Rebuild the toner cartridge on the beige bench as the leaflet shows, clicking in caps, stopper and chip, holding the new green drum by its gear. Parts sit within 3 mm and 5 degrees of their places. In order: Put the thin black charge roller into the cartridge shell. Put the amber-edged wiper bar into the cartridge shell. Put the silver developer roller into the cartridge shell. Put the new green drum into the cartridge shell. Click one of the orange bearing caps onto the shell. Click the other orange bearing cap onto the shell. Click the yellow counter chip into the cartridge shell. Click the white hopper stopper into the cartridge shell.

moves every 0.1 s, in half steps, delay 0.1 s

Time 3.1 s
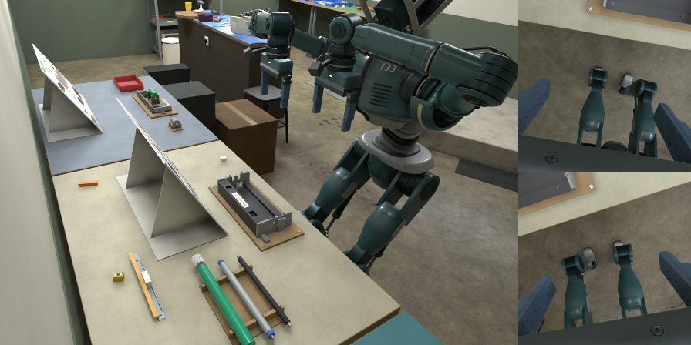C532 R516599514500600499454501589110e505558588 L548592460500600500454500589110e608548417

hold
L508504485500500502500
L521510461499502508500
L533514435498504514500
L540518417497506519500
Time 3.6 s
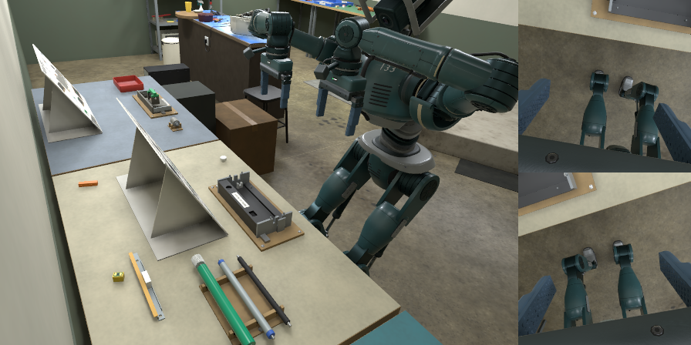C532 R516600514500600499454501589110e505558588 L552594453494600499455498589110e616552413

L543520407497506523500
L545520405498506525500e618560479
L546522402498506525500e624564490
L545520407498506525500
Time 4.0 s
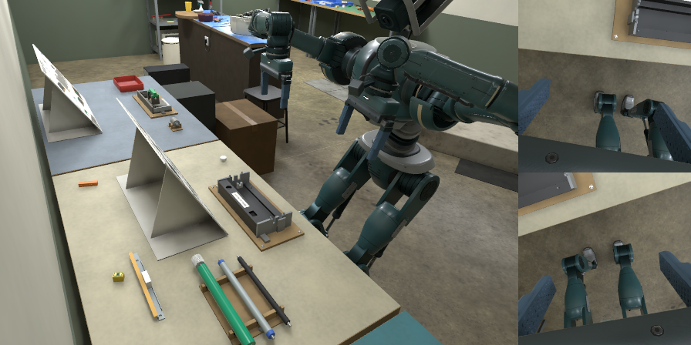C532 R516600514500600499454501589110e505558588 L561598433477597498460492591110e642566408

L543520409497506523500
L542522413497504521500
L534526430498502516500
L523532452499502510500
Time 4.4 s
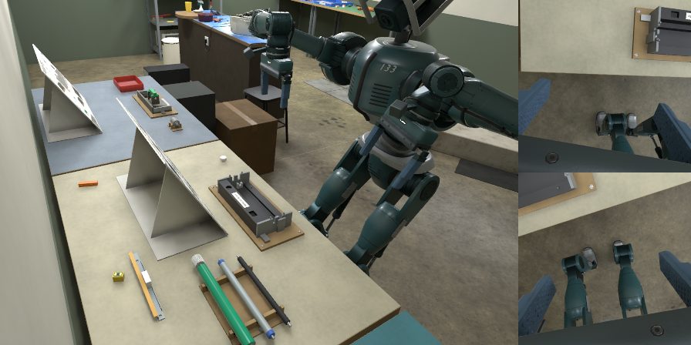C532 R516599514500600499454501589110e505558588 L571603415462592498465488593110e661579412

L512524474499502506500
hold
L502502498
hold
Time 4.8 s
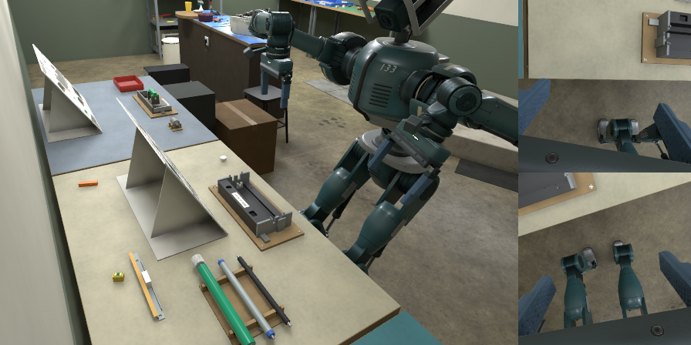C532 R516599514500600499454501589110e505558588 L572606412459591498466487593110e665582413

hold
B502502499
B508506498
B516512496
B525517494
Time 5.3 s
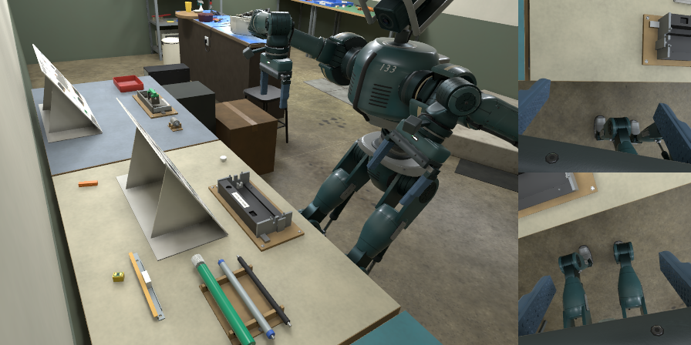C532 R513599510500600499454501589110e504558585 L569606407459591498467488594110e663582409

L498502498 B533523492
B539527491
B544531490
B547533489
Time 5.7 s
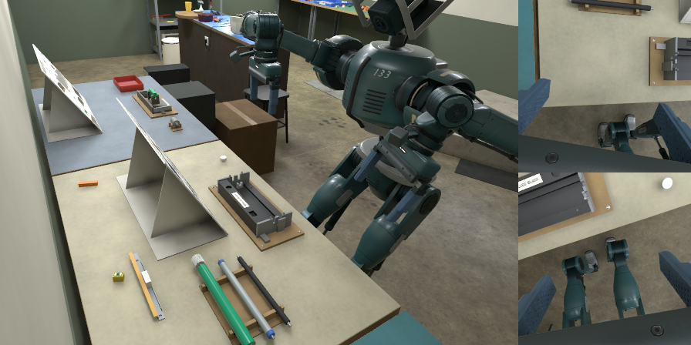C532 R504599497500600499457501590110e496558571 L557606392459591499469487594110e650582391

B549535488
B551536487
B551536487
B548534488
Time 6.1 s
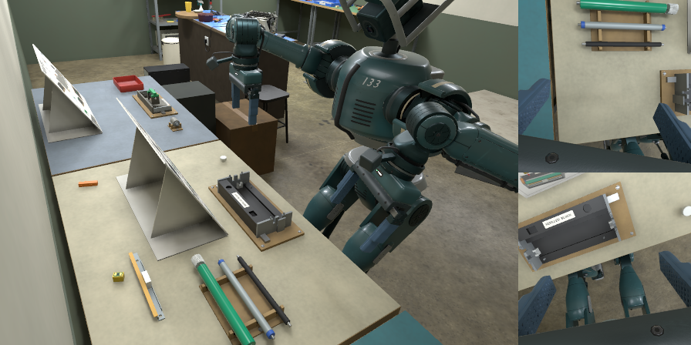C532 R490600477500600499460501592110e485558552 L539607371460591501473487595110e632582367

B545531489
B540528490
B535524492
B527520493
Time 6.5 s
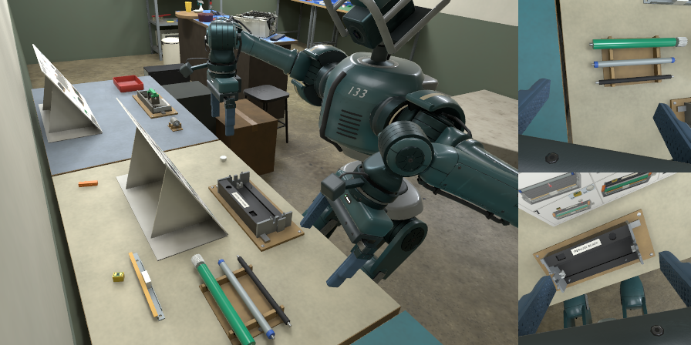C532 R478600462500600500463500593110e475558537 L524607355460591502476487596110e617582347

B520514495
B511508497
hold
hold
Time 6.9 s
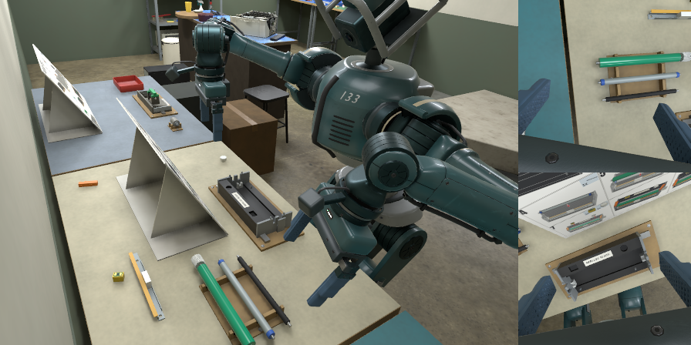C532 R474600457500600499464500593110e472558532 L519607349460591502477487596110e611582341

R493508523 L493514519499486496460 B500500500
R485518547 L483532539501470494460
R476530568 L477542552501456490460
R473532581 L480544555502450488460
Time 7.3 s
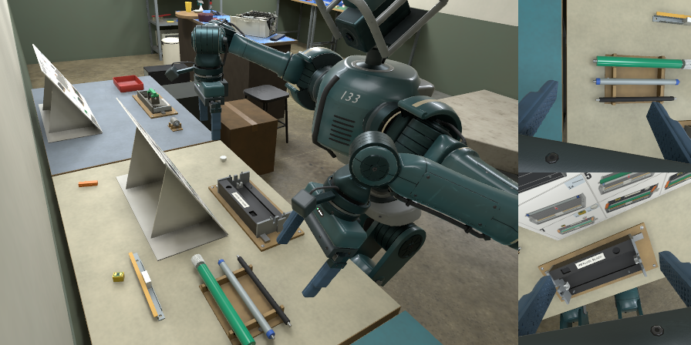C532 R470604468500600499464501593110e472561541 L515613358465594493454489588081e606579339

R470534587 L482544555504446487460
R471536589 L481544553504444489460
R471534589502500500500e533524576 L481542551504444489460
R471534591e539522575 L481542553506444489468
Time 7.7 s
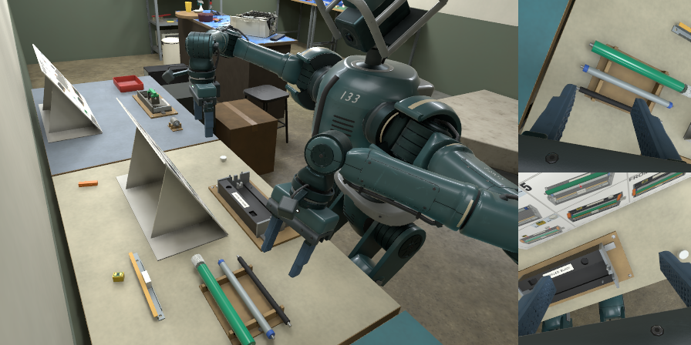C532 R464610485500600499464501593110e478568558 L512621368476596485425492566050e589573337

R471534589 L481540551509444491500e418476504
R471536589 L483538551511444492500e421478512
R469536589 L483536551511444492500e425486513
R470536587 L483538553511444492500e427496515
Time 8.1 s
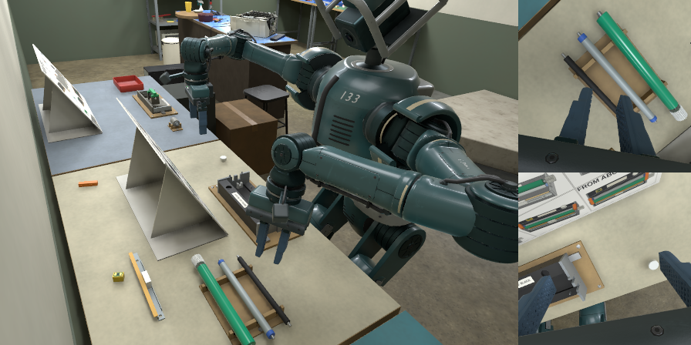C532 R457618504500600499463501593110e487574573 L508630379489598484405494529027e571569339

R473536579 L481540553511444494500e432506516
R478536570 L480540555512444496500e434510520
R483536551502500500500 L478542560514444496500
R489532534 L478542560514444498500
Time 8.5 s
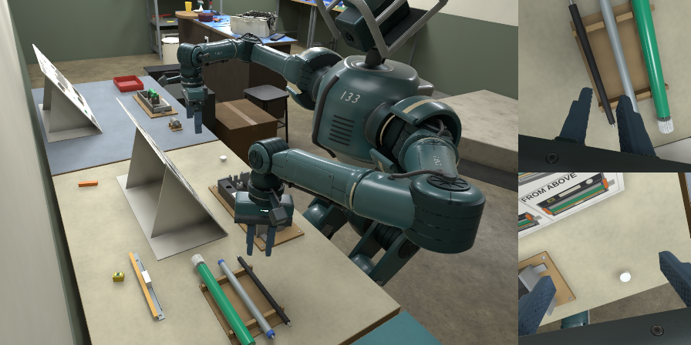C532 R452626518500600500464500593110e495578580 L504638390498599490401497488027e556571343

R494520517 L478546560512446500500
L480546555510452501500
L482546545510458501500
R500500498 L486542530508468501500
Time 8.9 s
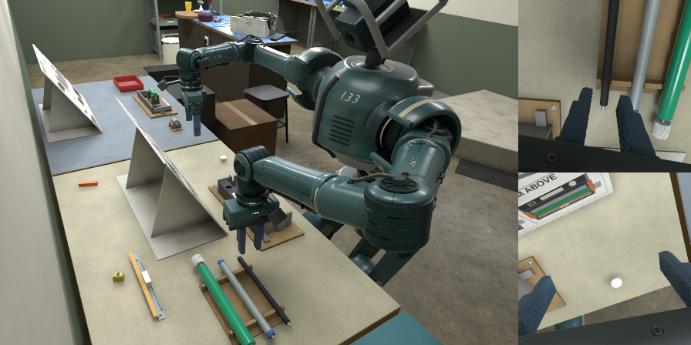C532 R451628521500600500464500593110e496579581 L499648402501600498411500454027e546576347

L494526513504484501500
L499508504
hold
hold
hold
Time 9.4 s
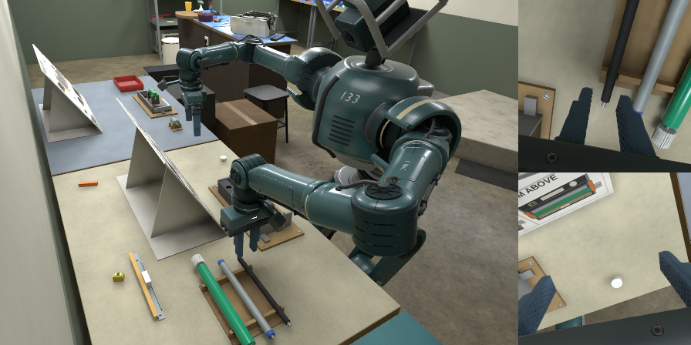C532 R451628521500600500464500593110e496579581 L498652404500600500415500447027e545578348

hold
L496512501
L492526501
L492536501
L494538501500502500500
